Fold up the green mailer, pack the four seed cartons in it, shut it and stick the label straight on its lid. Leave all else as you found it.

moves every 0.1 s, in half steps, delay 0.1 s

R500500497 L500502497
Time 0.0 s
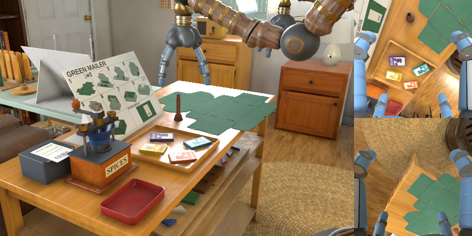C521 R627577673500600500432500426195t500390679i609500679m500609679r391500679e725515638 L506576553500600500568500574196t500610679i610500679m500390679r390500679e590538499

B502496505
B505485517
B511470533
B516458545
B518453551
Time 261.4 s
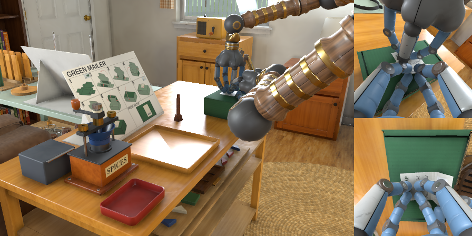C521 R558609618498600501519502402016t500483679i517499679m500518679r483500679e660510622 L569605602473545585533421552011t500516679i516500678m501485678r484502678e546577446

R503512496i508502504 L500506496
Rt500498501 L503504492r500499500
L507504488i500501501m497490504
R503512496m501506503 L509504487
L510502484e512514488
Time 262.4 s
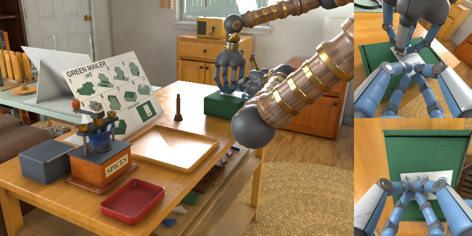C521 R558609618498600501519502402017t500482679i518500679m500519679r483500679e660510622 L575603595473544586533421551020t500516679i516501678m497477681r484501679e548581441

Lm502506498
Lt500501500i500499500m503506498
Rt500499501
L505490487r500499500
R503512496500504500500i506501503 L513468463
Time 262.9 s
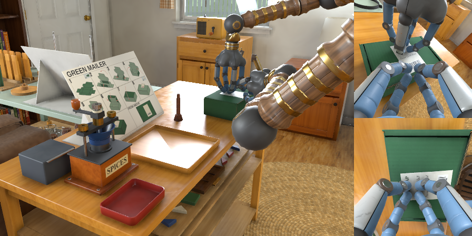C521 R558608618498600501519502402017t500482679i519501679m500518679r483500679e660510622 L575602594473544586533420551014t500517679i516500678m500483679r483501679e548581441

R503512496500506500500 L507456439
R505512496500508500500m500504502 L480458425e461488445
R503512496500508500500t500499500i505501502 L458466420e437468437
R503512496500508500500 L447470417e437464428
R503512496500506500500i504501502 L445472417e451472419
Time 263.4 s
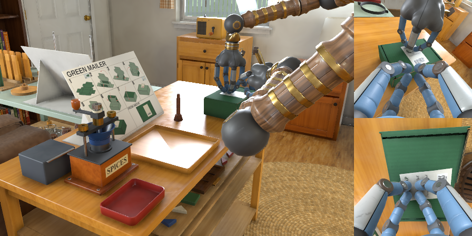C521 R558609618498600501512502401017t500482679i519500679m501518679r483500679e660510622 L569592575473543586533420551014t500517679i516500678m500483679r483500679e537577425

L444472418e460474415
R503512496 L456478435
Rm499504501 L477490465
Ri503502502
Rt500501500
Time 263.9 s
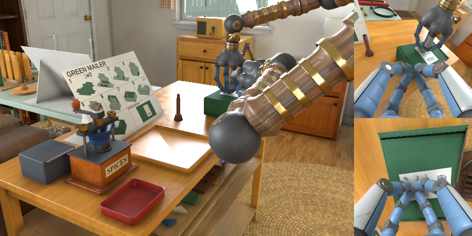C521 R558609618498600502511502401017t500482679i519500679m500519679r483500679e660510622 L561587562474544586533420551014t500517679i516500678m500483679r483500679e531573411

Ri503502502m499503501
Rm499503502
hold
Rt500499500 L498502496
Ri503502502m499502501
hold
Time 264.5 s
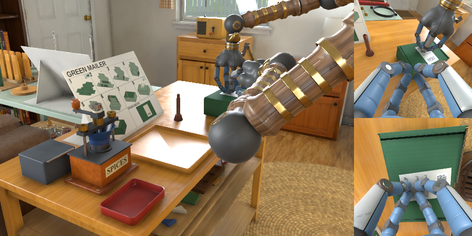C521 R558609618498600502511502401017t500482679i518500679m500519679r483500679e660510622 L560587562473544586533420551014t500517679i516500678m500483679r483500679e531573411

hold
R500512496498502496500i503502502
R500512496495502494500t500500501m499502502
R500514496494500492500
R500514496494500492500m499501502
Rt500499501i502501501m499501501r499500501
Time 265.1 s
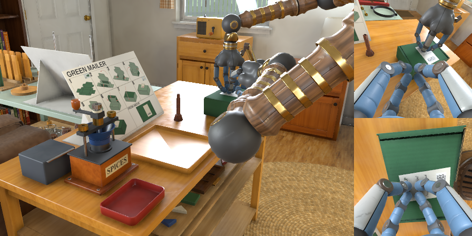C521 R558608618503600499511499401016t500483679i519501680m500519680r483500678e656510622 L560587562473544586533420551014t500517679i516500678m500483679r483500679e531573411

hold
Rt500498501i500500501m499500500
Ri499500500r498500501
R504514494497498499500
R505500496503490505500i499499499
R509488496505484511500t500498501
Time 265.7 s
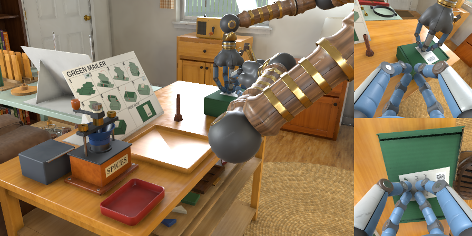C521 R558608618503600499512498401016t500483679i519501680m499519680r483500679e657510622 L560587562473544586533420551014t500517679i516500678m500483679r483500679e531573411

R524484486504488509500i499499499m501499499r499500500
R539486475503494505500t500501500e540486505
R546494467t500501499r501500499
R545500468r501500500
R530510479
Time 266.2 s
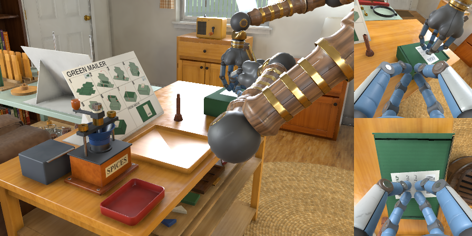C521 R566606613497600502519503402016t500482679i518500679m500518679r482500679e669508623 L560587562473544586533420551014t500517679i516500678m500483679r483500679e531573411

R513518490
R503522496
R499520498
R499512498
Rr499500500
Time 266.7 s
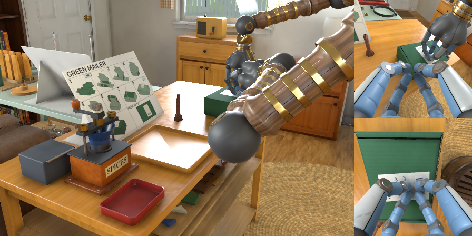C521 R569609612497600502519502402016t500482679i518500679m500517679r483500679e670510623 L560587562473544586533420551014t500517679i516500678m500483679r483500679e531573411

hold
R502510499
hold
R501510497498500496500t500500501
R499510498497500495500m500501501
R499512498495500494500i501499501
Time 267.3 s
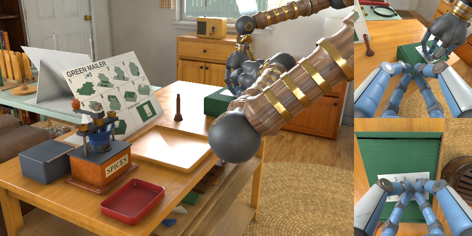C521 R569609612499600501519501402015t500483678i517501679m500517679r483501678e669510623 L560587562473544586533420551014t500517679i516500678m500483679r483500679e531573411

R501512497495500494500i501499500r499499501
Rt500498501
Rt500497501r499498501
hold
Rt500497502r498498501
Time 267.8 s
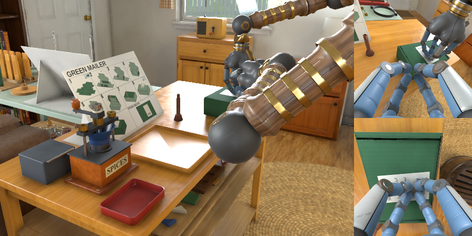C521 R569609612502600499519499402015t500483678i518500679m500518679r483501678e667510623 L560587562473544586533420551014t500517679i516500678m500483679r483500679e531573411

R503510496t500494502i502500500m500504500r495498502 L500500496t500503500i503500500m500497500r497500500
R503498496502500504500t500487502i508500500m500511500r488498502 L499492483t500508500i509500500m500491500r491500500
R505480496506500508500t500479501i513500500m500515499r480498501e519486502 L497484470t500513500i514500500m500486500r486500500
R505448497t500473500i517500500m500517500r475499500e515464504 L496480464t500517500i518500501m500482500r482500500
R508422507t500486499i516500500m500514500r485501499e515452504 L497482461t500516500i517500501m500483500r483500500e475472476
